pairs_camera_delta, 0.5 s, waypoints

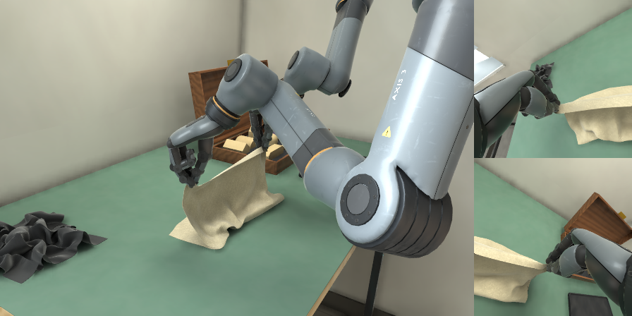R 62 -38 998, -4 93 35, -64 -29 71, 0, tips 16 39 124, 24 51 125, 6 49 125, -14 43 56. L -86 38 783, -3 94 35, 99 8 -14, 0, tips 17 -43 123, 24 -51 125, 6 -46 124, -14 -43 56. Base. Camera 1224, 4 -94 -34

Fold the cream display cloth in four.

R: position x=+38 y=-6 z=-27 rotation rx=-0.4 ry=-0.8 rz=-0.4 thumb thumb_x=+6 thumb_y=+31 thumb_z=-15 index index_x=-2 index_y=-16 index_z=-7 middle middle_x=+0 middle_y=-16 middle_z=-10 ring ring_x=+0 ring_y=+0 ring_z=+0 | L: position x=+39 y=-6 z=-30 rotation rx=+0.0 ry=+5.1 rz=+2.2 thumb thumb_x=+5 thumb_y=-27 thumb_z=-14 index index_x=-1 index_y=+18 index_z=-8 middle middle_x=+0 middle_y=+12 middle_z=-8 ring ring_x=+0 ring_y=+0 ring_z=+0
